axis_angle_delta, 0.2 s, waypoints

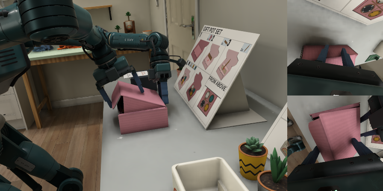R 452 -54 93, 33 1 -94, 94 -1 33, 103. L 581 -44 53, -5 -41 -91, 1 -91 41, 41. Base. Camera 432 -792 363, 10 93 -35, 98 -14 -10

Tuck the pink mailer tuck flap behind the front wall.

right position: 1.1 -0.1 0.6; rotation: -0.16 0.80 -0.58 0.9; gripper: 9.7
left position: -0.2 0.0 0.0; rotation: 0.06 0.76 -0.65 0.5
